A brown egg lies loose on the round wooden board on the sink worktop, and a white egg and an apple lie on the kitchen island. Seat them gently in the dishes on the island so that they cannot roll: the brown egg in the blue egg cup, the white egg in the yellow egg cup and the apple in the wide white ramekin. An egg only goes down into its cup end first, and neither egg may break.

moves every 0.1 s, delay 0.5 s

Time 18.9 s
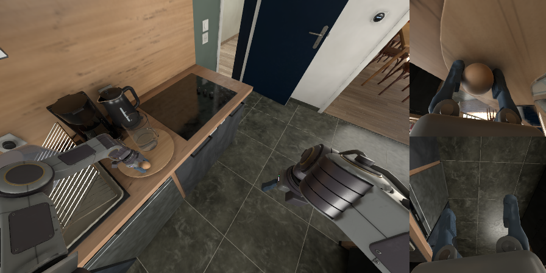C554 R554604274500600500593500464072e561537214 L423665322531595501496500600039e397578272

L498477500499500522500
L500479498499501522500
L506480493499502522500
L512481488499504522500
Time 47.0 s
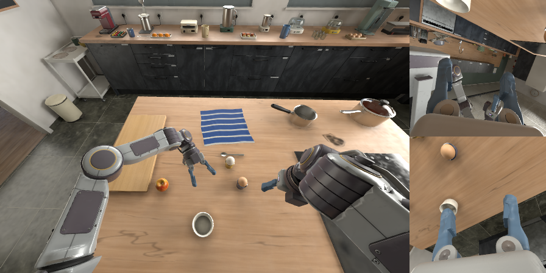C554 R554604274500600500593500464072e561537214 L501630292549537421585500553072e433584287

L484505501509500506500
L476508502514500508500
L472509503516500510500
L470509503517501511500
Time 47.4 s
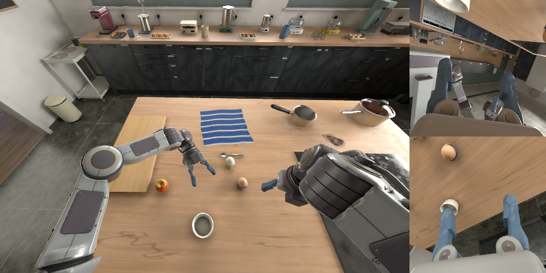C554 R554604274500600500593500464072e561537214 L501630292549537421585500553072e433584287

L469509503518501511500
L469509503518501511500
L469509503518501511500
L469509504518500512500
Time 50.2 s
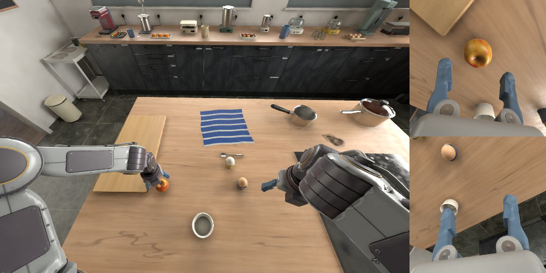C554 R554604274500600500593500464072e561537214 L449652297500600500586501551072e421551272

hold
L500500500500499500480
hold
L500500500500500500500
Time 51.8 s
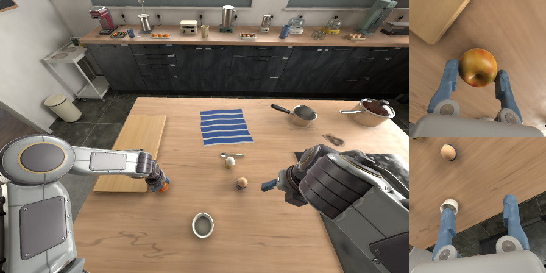C554 R554604274500600500593500464072e561537214 L449661297500600500586500552054e423556276

L532473477499512500500
L543489469
L550499464
L552503462500501500500
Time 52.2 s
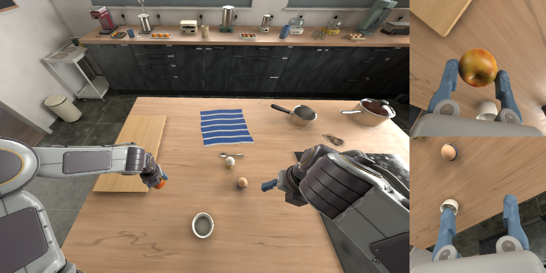C554 R554604274500600500593500464072e561537214 L450643296500600501590500543054e420545266

L553504461
L553504461
L552504461
L551504462
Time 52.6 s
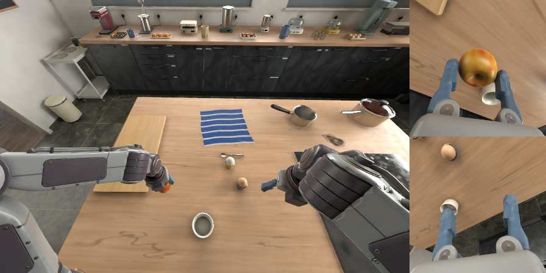C554 R554604274500600500593500464072e561537214 L463637287500600500594500533054e426541263

L545504466
L537503472
L523502482
hold
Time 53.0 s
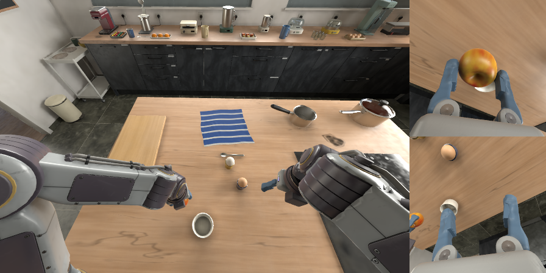C554 R554604274500600500593500464072e561537214 L480638275499600501595500533054e437540263

L504500498
hold
hold
hold
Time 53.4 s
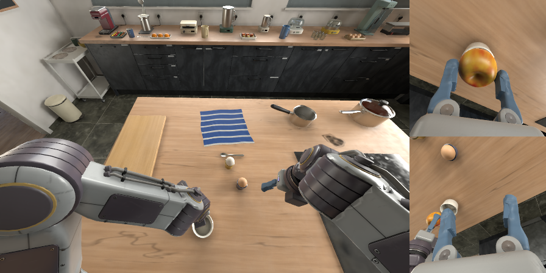C554 R554604274500600500593500464072e561537214 L495639263499600501595500532054e453541261

hold
hold
L499499501
hold
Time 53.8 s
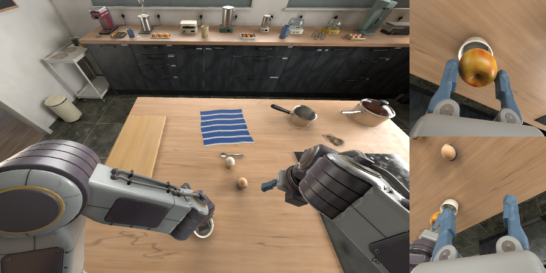C554 R554604274500600500593500464072e561537214 L496639263500600500595500532054e454541261

hold
L500500500
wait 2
L502510495
L504520490
L505531487
L505534488
L504533492
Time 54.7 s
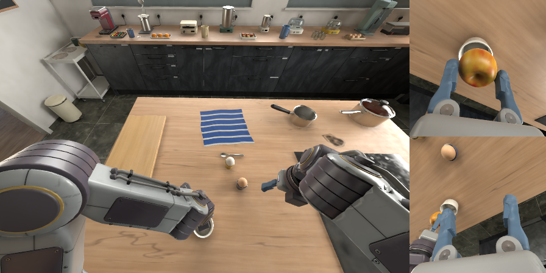C554 R554604274500600500593500464072e561537214 L496639263500600500595500532054e454541261

L502529496
L500522499
L500515500
L500508500
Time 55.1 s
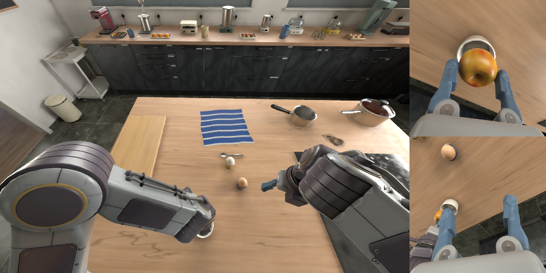C554 R554604274500600500593500464072e561537214 L497647260500600500595500532054e461546264

L500503500
hold
hold
hold
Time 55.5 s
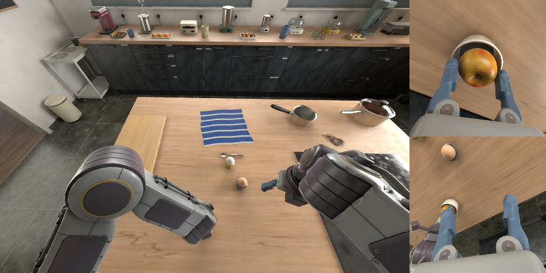C554 R554604274500600500593500464072e561537214 L498657258500600500595500532054e466552266

L500500500500500500512
hold
hold
hold
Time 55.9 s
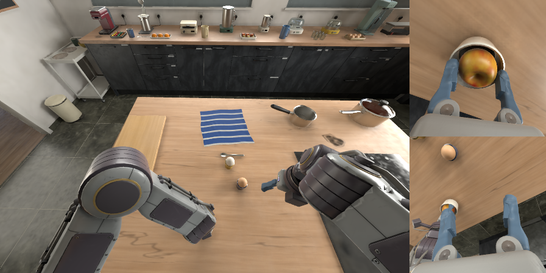C554 R554604274500600500593500464072e561537214 L498659258500600500595500532054e467553266

hold
hold
L500497500500500500506
L500484500
L500468500
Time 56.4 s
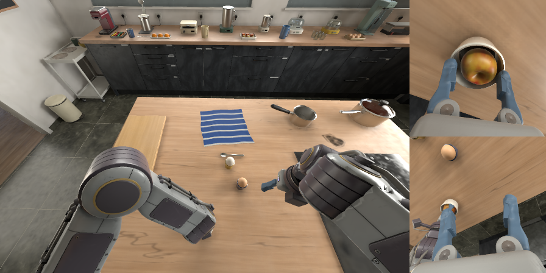C554 R554604274500600500593500464072e561537214 L498659258500600500595500532066e467553266

L500453501
L500444501
L500443500
L500448499
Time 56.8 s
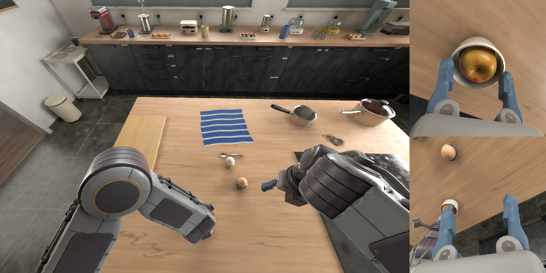C554 R554604274500600500593500464072e561537214 L498658258500600500595500532072e466552266

L500465500
hold
hold
hold
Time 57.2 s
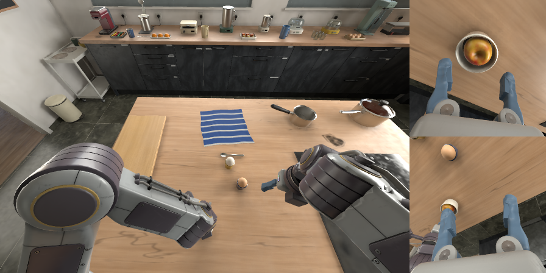C554 R554604274500600500593500464072e561537214 L498641259500600501595499533072e455540260

hold
hold
hold
hold
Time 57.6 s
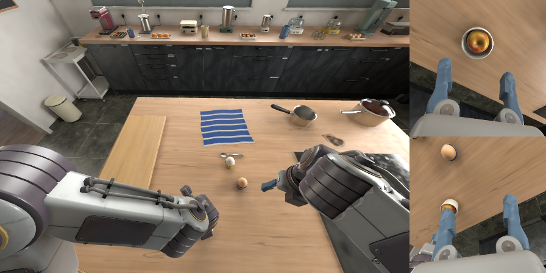C554 R554604274500600500593500464072e561537214 L498630259500600500595500532072e450536256

hold
hold
hold
hold
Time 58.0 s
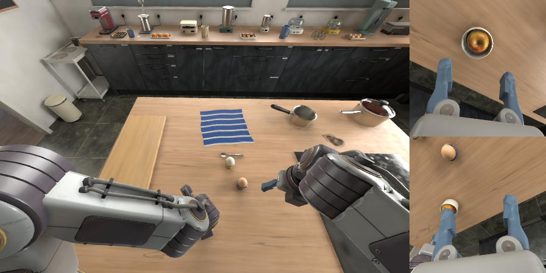C554 R554604274500600500593500464072e561537214 L498630259500600500595500532072e451536256

hold
hold
hold
hold
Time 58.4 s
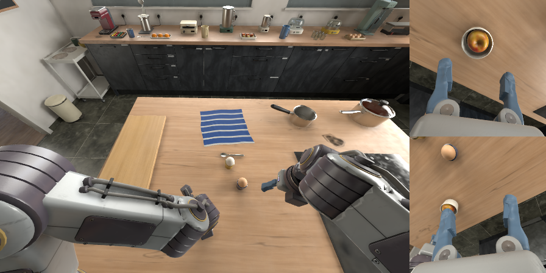C554 R554604274500600500593500464072e561537214 L498630259500600500595500532072e451536256

done
